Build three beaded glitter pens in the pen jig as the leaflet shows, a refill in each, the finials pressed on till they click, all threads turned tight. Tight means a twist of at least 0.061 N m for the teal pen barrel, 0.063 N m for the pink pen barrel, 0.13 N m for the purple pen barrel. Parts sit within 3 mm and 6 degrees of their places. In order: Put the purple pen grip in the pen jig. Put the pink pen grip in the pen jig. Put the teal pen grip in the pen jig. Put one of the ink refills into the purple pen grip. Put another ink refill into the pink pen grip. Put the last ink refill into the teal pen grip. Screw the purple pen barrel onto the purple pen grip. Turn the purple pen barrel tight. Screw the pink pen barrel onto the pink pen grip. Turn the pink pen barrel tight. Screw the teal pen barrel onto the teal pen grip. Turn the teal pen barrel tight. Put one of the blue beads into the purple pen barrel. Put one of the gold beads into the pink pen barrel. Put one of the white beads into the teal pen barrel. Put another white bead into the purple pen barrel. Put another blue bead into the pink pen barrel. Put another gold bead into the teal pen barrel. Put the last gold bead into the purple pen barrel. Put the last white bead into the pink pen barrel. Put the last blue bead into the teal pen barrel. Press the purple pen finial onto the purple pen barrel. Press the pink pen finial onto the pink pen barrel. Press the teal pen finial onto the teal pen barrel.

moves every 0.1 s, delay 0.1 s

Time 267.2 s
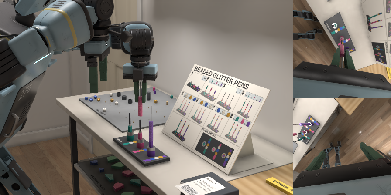C517 R466582546501600500488501401110e415556494 L494617616500600500598500480014e476573690

L499512502
L499516501
L499518500
L500520500
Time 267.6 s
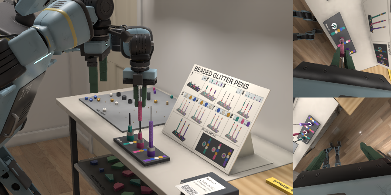C517 R466582546501600500488501401110e415556494 L494624617500600500598500479014e476576691

L500522500
L500519500e500506502
L500514500
L500509500
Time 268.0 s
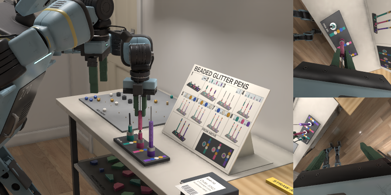C517 R466582546501600500488501401110e415556494 L494632617500600500598500479014e476579692

L500506500500504500500
L500503500500522500500
L501501500500542500500
L501501500500553500500
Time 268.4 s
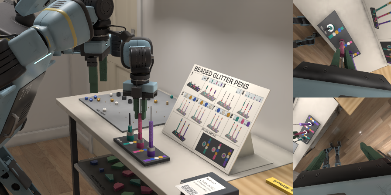C517 R466582546501600500488501401110e415556494 L494633617500600500587500450014e476581692

L501501499500555500500e500498499
L500501499500555499500
L500501499500555499500
L500501500500555499500e500499500
